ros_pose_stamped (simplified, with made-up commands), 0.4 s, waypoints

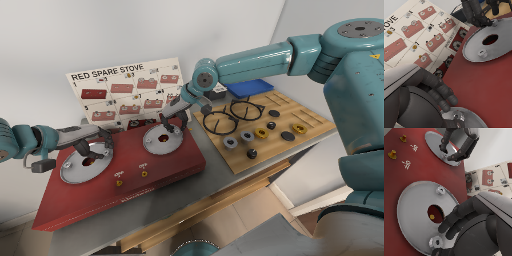R 512 -109 928, 1 -7 -100, 42 90 -6, 23, tips 15 27 124, 24 66 126, 7 66 125. L 511 140 926, 2 -11 -99, -78 62 -8, 22, tips 16 -28 124, 24 -66 126, 6 -65 125. Base. Head -23 46. Camera 180 -32 1276, 64 -27 -72, -39 -92 0
right_pose: {position: {x: 0.5123, y: -0.1095, z: 0.9281}, orientation: {x: 0.216, y: 0.976, z: -0.033, w: 0.011}}
right_gripper: {position: 0.0234}
right_thumb: {thumb_x: 0.0146, thumb_y: 0.0275, thumb_z: 0.1243}
right_index: {index_x: 0.0238, index_y: 0.0657, index_z: 0.1259}
right_middle: {middle_x: 0.0067, middle_y: 0.0660, middle_z: 0.1253}
left_pose: {position: {x: 0.5106, y: 0.1401, z: 0.9257}, orientation: {x: 0.433, y: -0.900, z: 0.052, w: 0.016}}
left_gripper: {position: 0.0224}
left_thumb: {thumb_x: 0.0156, thumb_y: -0.0282, thumb_z: 0.1244}
left_index: {index_x: 0.0243, index_y: -0.0657, index_z: 0.1257}
left_middle: {middle_x: 0.0062, middle_y: -0.0655, middle_z: 0.1253}
base: {forward: 0.0000, left: 0.0000, turn_left: 0.000}
head: {pan: -0.398, tilt: 0.799}

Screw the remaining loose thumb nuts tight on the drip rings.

right_pose: {position: {x: 0.5124, y: -0.1099, z: 0.9263}, orientation: {x: -0.136, y: 0.990, z: -0.035, w: -0.010}}
right_gripper: {position: 0.0233}
right_thumb: {thumb_x: 0.0146, thumb_y: 0.0270, thumb_z: 0.1247}
right_index: {index_x: 0.0237, index_y: 0.0657, index_z: 0.1259}
right_middle: {middle_x: 0.0068, middle_y: 0.0661, middle_z: 0.1253}
left_pose: {position: {x: 0.5115, y: 0.1401, z: 0.9220}, orientation: {x: 0.717, y: -0.695, z: 0.041, w: 0.026}}
left_gripper: {position: 0.0222}
left_thumb: {thumb_x: 0.0154, thumb_y: -0.0282, thumb_z: 0.1244}
left_index: {index_x: 0.0243, index_y: -0.0649, index_z: 0.1257}
left_middle: {middle_x: 0.0062, middle_y: -0.0653, middle_z: 0.1253}
base: {forward: 0.0000, left: -0.0001, turn_left: 0.000}
head: {pan: -0.396, tilt: 0.800}
